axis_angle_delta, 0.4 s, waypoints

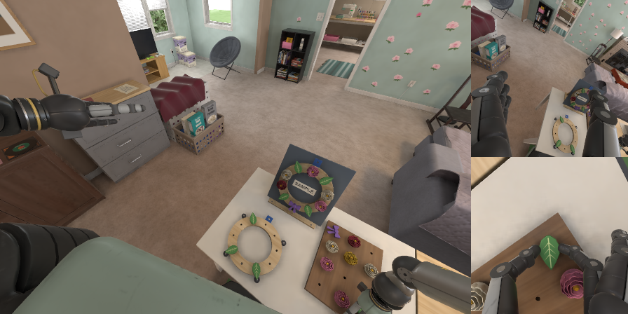R 275 -414 39, -19 -18 -96, -69 72 0, 27, tips 0 -23 144, 23 97 134, 0 21 146, -23 97 134. L 396 447 617, 88 -21 -43, -6 -94 34, 126, tips 0 76 145, 23 -74 147, 0 -74 147, -23 -74 147. Base. Camera 127 27 862, 64 23 -73, 34 -94 0

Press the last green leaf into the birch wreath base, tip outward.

right position: 0.0 0.0 1.9; gripper: 1.2; thumb: 0.0 2.9 -1.3; index: 0.0 -1.1 0.7; middle: 0.0 -4.4 -2.6; ring: 0.0 -0.8 0.6
left position: 0.0 0.0 0.0
base: 0.0 0.0 0.0
